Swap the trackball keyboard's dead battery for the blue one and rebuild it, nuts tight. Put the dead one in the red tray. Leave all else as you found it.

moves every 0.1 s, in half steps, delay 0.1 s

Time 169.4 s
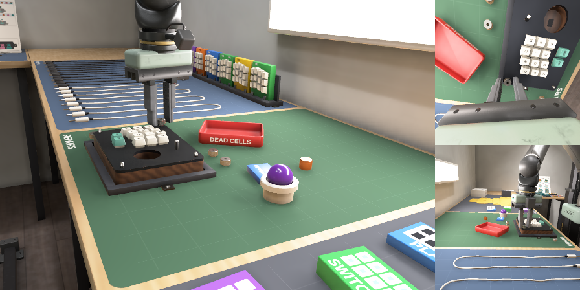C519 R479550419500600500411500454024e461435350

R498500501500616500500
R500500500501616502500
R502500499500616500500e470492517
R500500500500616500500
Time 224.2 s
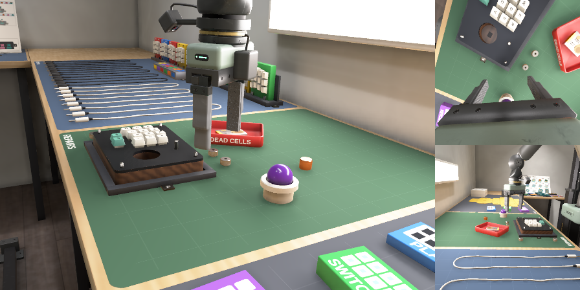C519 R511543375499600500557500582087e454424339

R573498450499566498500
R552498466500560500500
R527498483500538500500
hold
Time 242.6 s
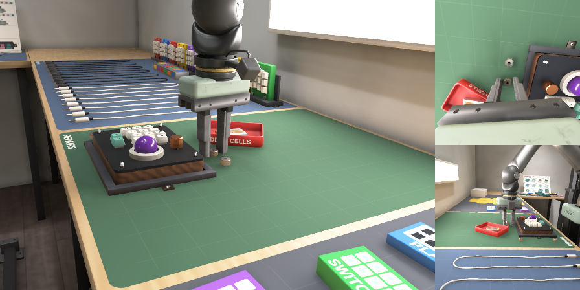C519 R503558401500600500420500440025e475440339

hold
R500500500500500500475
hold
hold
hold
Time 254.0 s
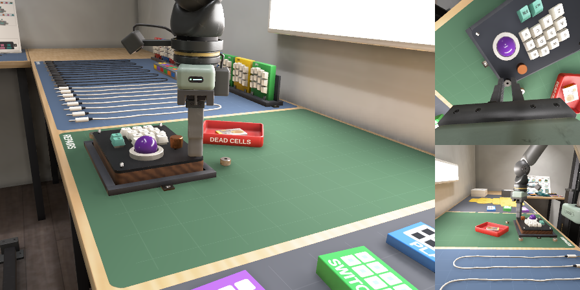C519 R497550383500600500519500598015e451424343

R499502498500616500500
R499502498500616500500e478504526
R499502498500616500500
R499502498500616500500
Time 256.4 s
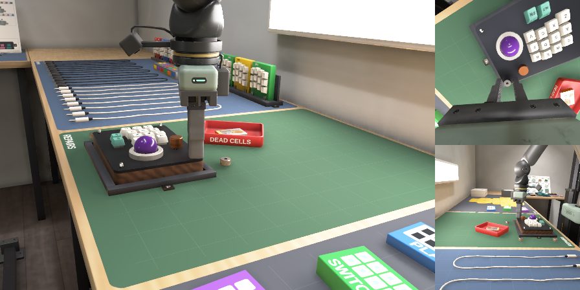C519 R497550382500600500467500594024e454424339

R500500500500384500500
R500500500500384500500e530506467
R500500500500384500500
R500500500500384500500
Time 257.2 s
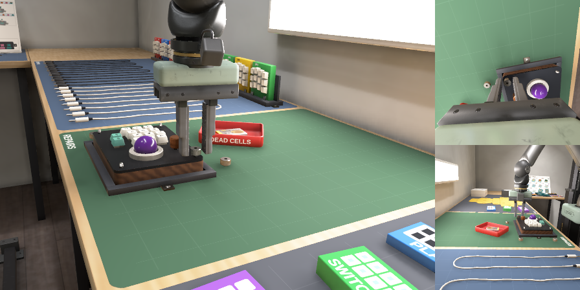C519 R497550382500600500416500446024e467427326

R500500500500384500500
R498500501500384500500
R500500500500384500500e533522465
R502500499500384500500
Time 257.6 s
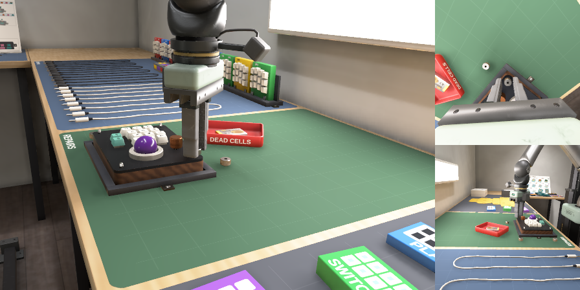C519 R497550382500600500490500401024e473431319

R500500500500386500500
R500500500500394500500
R500500500500434500500
R500500500500478500500
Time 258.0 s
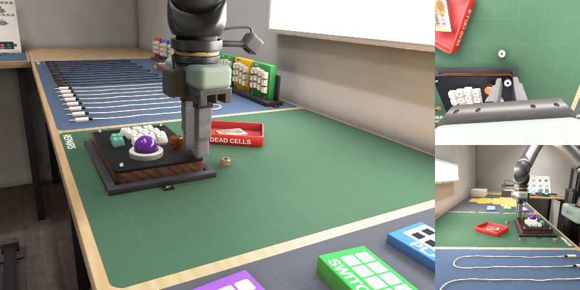C519 R497550382500600500559500419024e479436313

hold
hold
R500502500500550500476e491492509
R500502500500600500500
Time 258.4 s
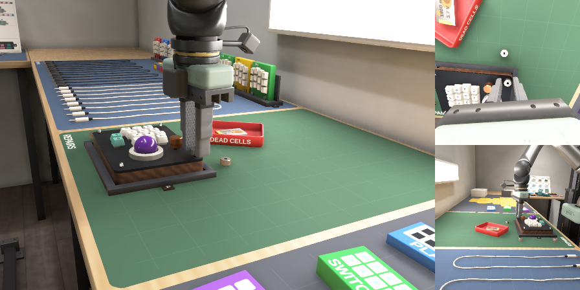C519 R497550382500600500546500411016e478435314

R501500502500616500500
R499500503500616500500
R499500503502616499500
R499500503502616499500e472482527
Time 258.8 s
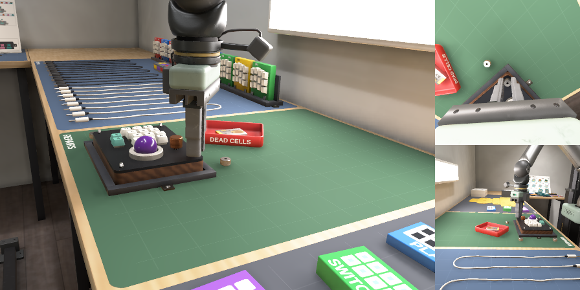C519 R497550382500600500460500408015e471430322

R499500503500616500500
R498500501500616500500
R498500501502616499500
R500500500502616499500
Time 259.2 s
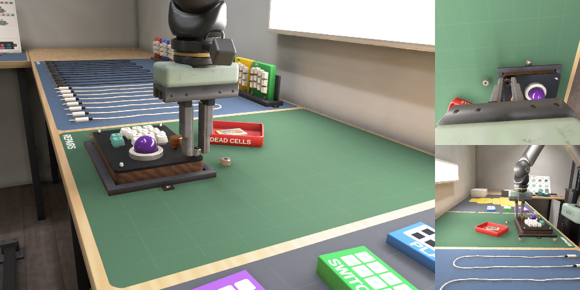C519 R497550382500600500403500475015e464426328

R500500500500616500500
R500500500500616500500e476494527
R500502500500616500500
R500502500500616500500
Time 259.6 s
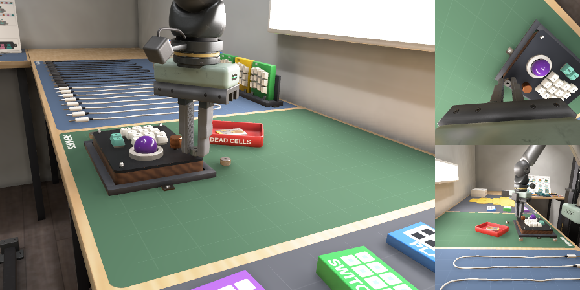C519 R497550382500600500420500560015e458425335

R500502500500616500500
R500502500500616500500
R500502500500616500500e477500524
R500502500500616500500
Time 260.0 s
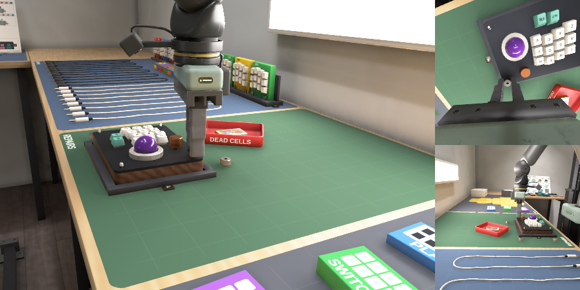C519 R497550382500600500497500600015e453424341

R500502500500616500500
R500502500500616500500
R500502500500614500500e478502526
R499502498500614500500
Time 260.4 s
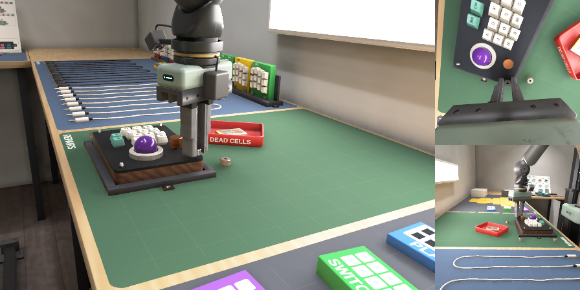C519 R497550383500600500576500565015e447424347

R499502498500616500500
R499502498500616500500
R499502498498616501500e475508530
R499502498498608501500
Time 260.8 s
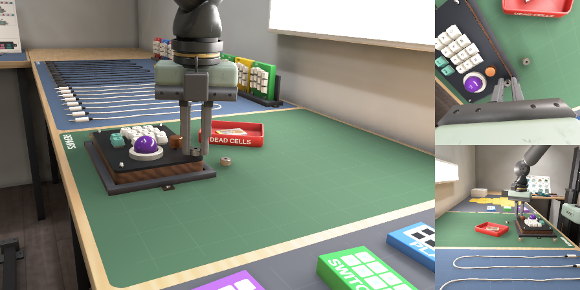C519 R497550383500600501598500481015e441426354

R499502498498566501500
R499502498498522501500
hold
hold
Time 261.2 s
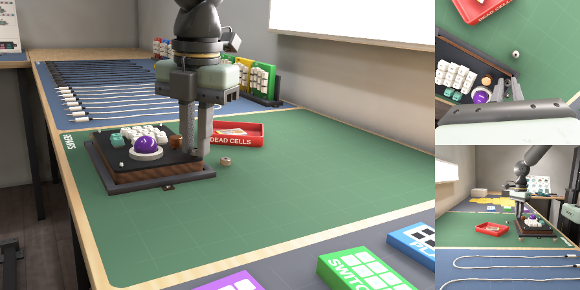C519 R497550383500600500588500452015e439427356

R499502498500450500510
R499502498500400500509
R499502498498382501500e530492467
R500500500500382500500
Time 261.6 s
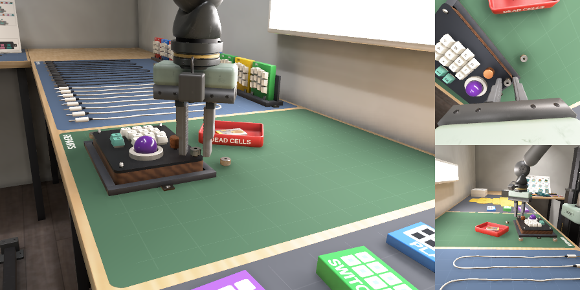C519 R497550382500600500599500511024e443425352

R501498502500384500500
R501498502500384500500
R501500502500384500500
R500500500500384500500
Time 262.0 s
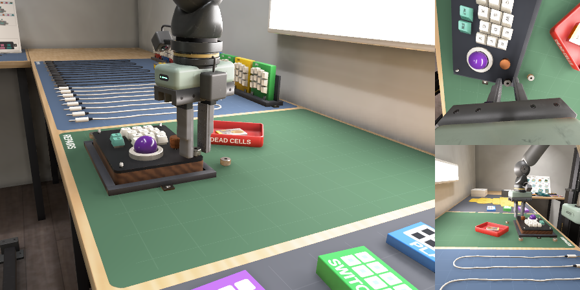C519 R497550383500600500553500585024e449424345

R500500500500384500500e530498467
R500500500500384500500
R500500500500384500500
R498500501498384501500
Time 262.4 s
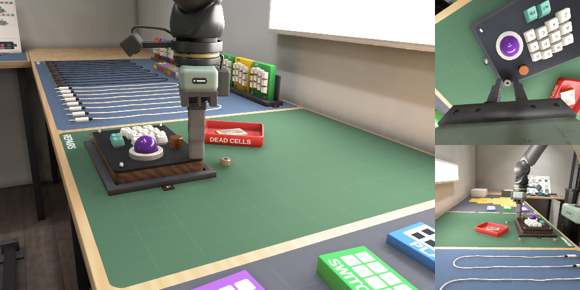C519 R497550383501600500467500594024e454424339

R499500498498386501500
R500500500500384500500e530506467
R500500500500384500500
R502500499500386500500
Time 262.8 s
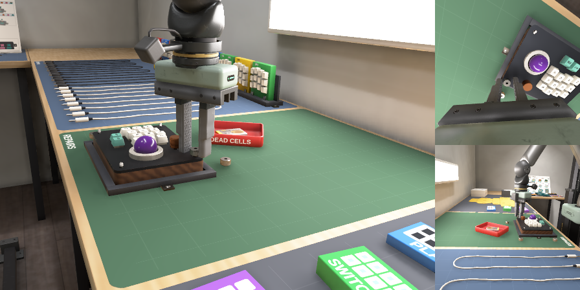C519 R497550382500600500405500533024e460425332

R500500500500384500500
R500500500498384501500
R500500500498386501500e533514468
R501500502500384500500
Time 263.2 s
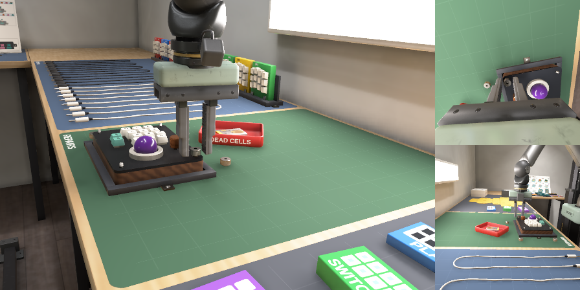C519 R497550382500600499416500446024e467428326

R502500499500384500500
R498500501500384500500
R500500500500386500500e533522465
R500500500500384500500
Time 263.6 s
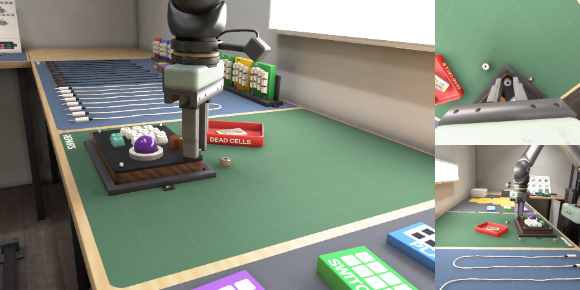C519 R497550382500600500489500401024e474432319

R500500500500384500500
R500500500500392500500
R500500500500434500500
hold
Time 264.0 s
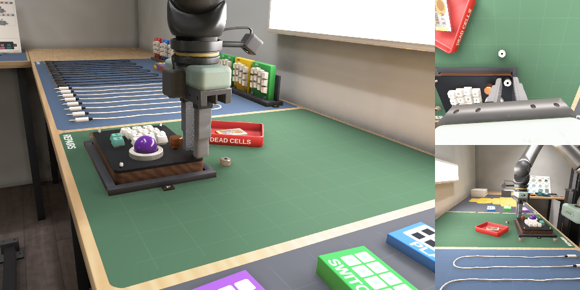C519 R497550382500600500559500419024e479436313

R498500501500498500500
hold
R500502500500508500476
R500502500500550500500
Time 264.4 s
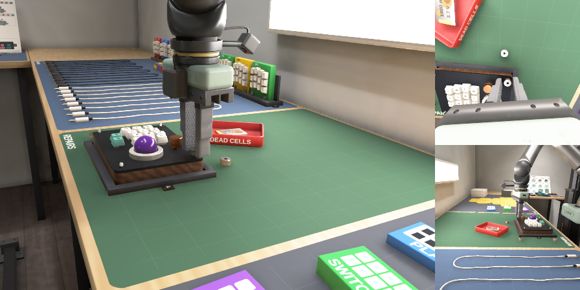C519 R497550382500600500558500418016e479436313

R500500500501594502500e478482522
R500500500501614502500
R500500500500616500500
R498500501500616500500e472480532
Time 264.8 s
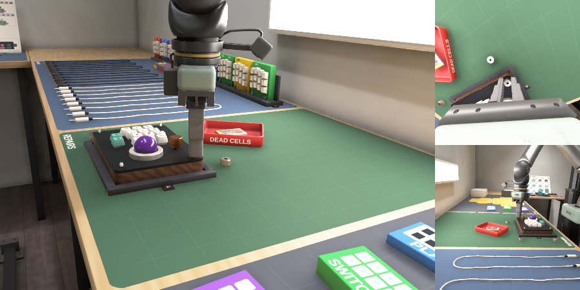C519 R497550382500600500481500402015e473431319

R498500501500616500500
R498500501500616500500
R498502501500616500500
R498502501500616500500
